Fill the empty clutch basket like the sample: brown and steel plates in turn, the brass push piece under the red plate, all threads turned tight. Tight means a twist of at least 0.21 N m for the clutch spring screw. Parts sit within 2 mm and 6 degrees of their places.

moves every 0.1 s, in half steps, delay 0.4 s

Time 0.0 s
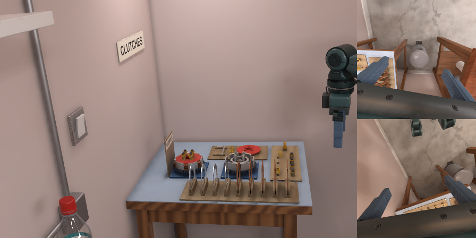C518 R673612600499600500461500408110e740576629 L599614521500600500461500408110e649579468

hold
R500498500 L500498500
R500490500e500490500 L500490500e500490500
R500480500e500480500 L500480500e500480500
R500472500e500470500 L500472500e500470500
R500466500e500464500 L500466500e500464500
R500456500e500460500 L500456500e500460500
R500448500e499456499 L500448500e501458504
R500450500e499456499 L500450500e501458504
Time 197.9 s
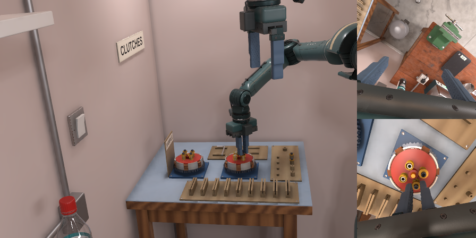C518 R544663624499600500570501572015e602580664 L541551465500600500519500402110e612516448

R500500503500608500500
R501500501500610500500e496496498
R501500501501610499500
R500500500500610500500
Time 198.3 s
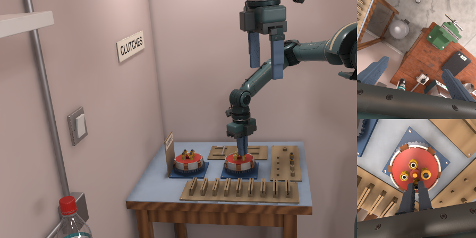C518 R544663624499600500590501544008e602580664 L541551465500600500519500402110e612516448

R500500500500608500500
R500500500500608500500
R499500499500610500500
R499500499500608500500
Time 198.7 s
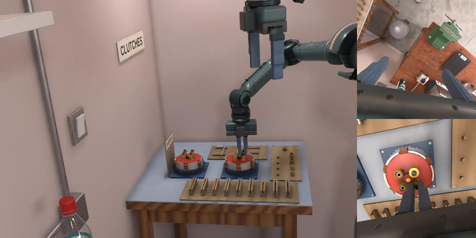C518 R544664624499600500594501465009e602580664 L541551465500600500519500402110e612516448

R499500501500610500500
R499500501501610501500
R499500501501608501500e501496501
R499500501500608500500
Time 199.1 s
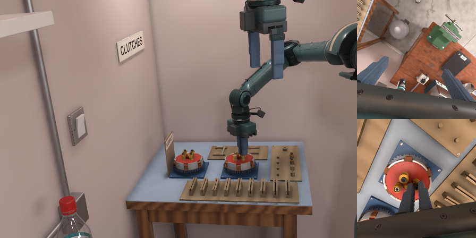C518 R545663624499600500539500408009e602581664 L541551465500600500519500402110e612516448

R500500500500610500500
R501500501500612500500
R501500501500610500500
R501500501500608500500
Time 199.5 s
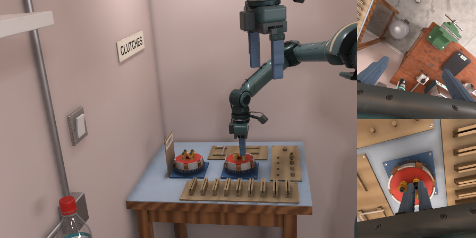C518 R544663624499600500451499413009e602581664 L541551465500600500518500402110e612516448

R501500501501608501500
R500500500501608501500e497494500
R500500500500602500500
R500500500500564500500
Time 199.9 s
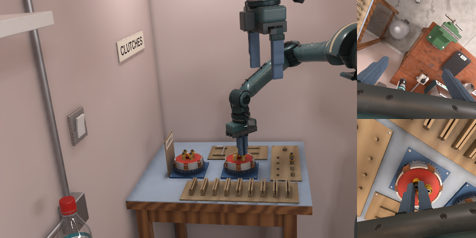C518 R544663624499600499405499467008e602581664 L541551465500600500519500402110e612516448

R500500500500522500500
hold
hold
R500500500500454500510
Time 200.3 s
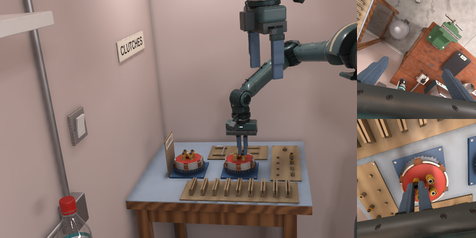C518 R544663624498600500406498535008e602581664 L541551465500600500519500402110e612516448

R500498500500410500507
R500498500500394500500
R500498500500392500500
R500500500500390500500
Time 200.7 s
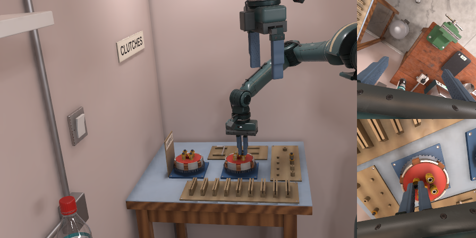C518 R544663624498600500403498522013e602581664 L541551465500600500519500402110e612516448

R500500500500392500500
R500500500501394499500
R500500500501392499500
R499500499499390499500
